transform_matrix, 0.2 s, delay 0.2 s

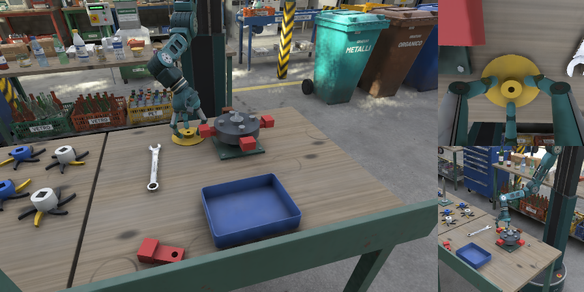R 481 12 26, 0 0 -100, -17 -98 0, 57, tips 0 -36 152, 31 18 152, -34 20 152. Base. Camera 1232 189 478, -82 -8 -57, -7 100 -3
matrix: 0.985 -0.173 0.004 0.481 -0.173 -0.985 -0.004 0.012 0.004 0.003 -1.000 0.026; gripper: 0.057; thumb: 0.000 -0.036 0.152; index: 0.031 0.018 0.152; middle: -0.034 0.020 0.152
base: 0.000 0.000 0.000

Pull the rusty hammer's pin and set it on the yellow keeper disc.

matrix: 0.985 -0.173 0.003 0.480 -0.173 -0.985 -0.004 0.012 0.004 0.003 -1.000 0.052; gripper: 0.055; middle: -0.031 0.018 0.152
